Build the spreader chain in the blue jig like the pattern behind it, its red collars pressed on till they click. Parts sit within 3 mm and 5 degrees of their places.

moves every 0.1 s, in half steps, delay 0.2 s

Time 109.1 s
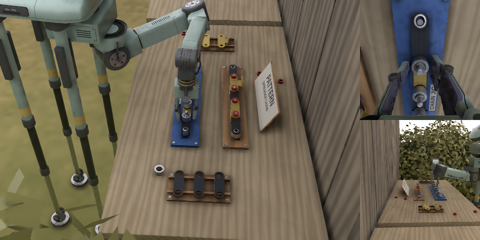C543 R504769544500600500400500506043e513717634

R480442447500492500500
R467466419500484500500
R461486403500478500500
R459496395500474500500
R459500393500470500500e512490384
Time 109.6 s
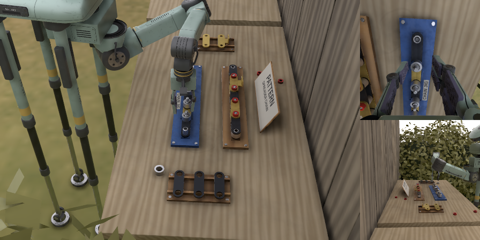C543 R500753534500600500400500499047e514706622

R461502395498470500500e512512384
R459504395498470500500e498502388
R459510397498470500500e487494392
R461522399498474500500e491524394
R467540413498478500500e495540408
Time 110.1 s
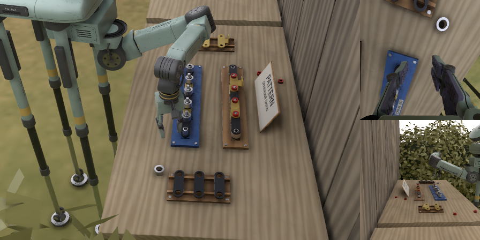C543 R488753505500600501404500472047e516702590

R478560439498484500500
R487560466498492500500
R496548486
R500530496
R502512500
